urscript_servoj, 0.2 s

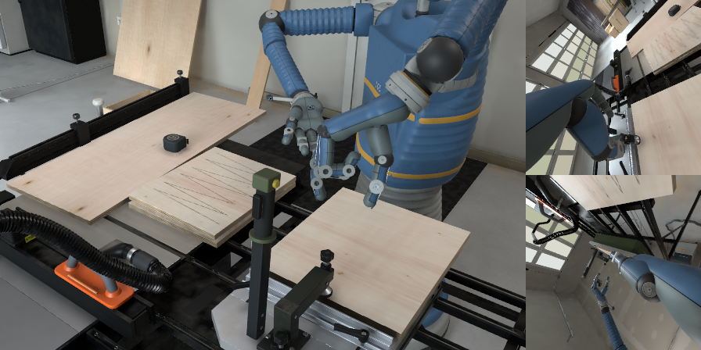R joints 89 16 62 116 103 -41 -19, 476 273 328, 12 64 76, -1 77 -64, 43, tips 93 165 119, 46 224 161, 8 245 162, -30 231 155. L joints 171 34 -46 80 25 -47 -100, 528 870 377, 13 30 -94, -92 40 0, 47, tips 26 -25 198, 27 -125 200, 10 -70 119, -18 -65 106. Torso joints 295. Camera 841 1773 962, -14 -85 -50, -99 15 1
servoj([1.5570, 0.2870, 1.0852, 2.0171, 1.7961, -0.7236, -0.3355]) # right
rq_move(183) # right
set_thumb([0.093, 0.165, 0.119]) # right
set_index([0.046, 0.224, 0.161]) # right
set_middle([0.008, 0.245, 0.162]) # right
set_ring([-0.030, 0.231, 0.155]) # right
servoj([2.9844, 0.5907, -0.8064, 1.3904, 0.4366, -0.8157, -1.7539]) # left
rq_move(177) # left
set_thumb([0.026, -0.025, 0.198]) # left
set_index([0.027, -0.125, 0.200]) # left
set_middle([0.010, -0.070, 0.119]) # left
set_ring([-0.018, -0.065, 0.106]) # left
set_torso([0.295])

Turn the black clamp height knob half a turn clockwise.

halt
